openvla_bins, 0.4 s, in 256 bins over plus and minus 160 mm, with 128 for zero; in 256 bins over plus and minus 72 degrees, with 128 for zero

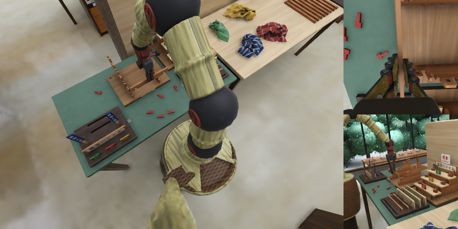R -144 -237 916, 0 36 93, -57 -77 30, 9. Base. Camera 907, 0 -36 -93

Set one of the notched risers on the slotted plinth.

100 140 149 128 128 128 0 128 128 128
